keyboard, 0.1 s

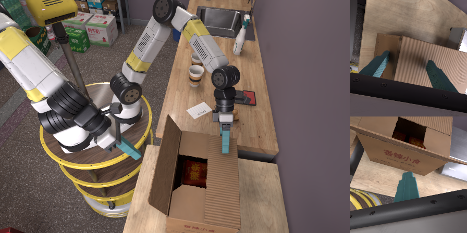R -99 608 336, 59 79 -14, 25 -35 -91, 0. L 222 694 441, 11 87 -48, -13 -46 -88, 83. Camera 920, 3 77 63, 100 -4 0

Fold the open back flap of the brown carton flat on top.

L> x3
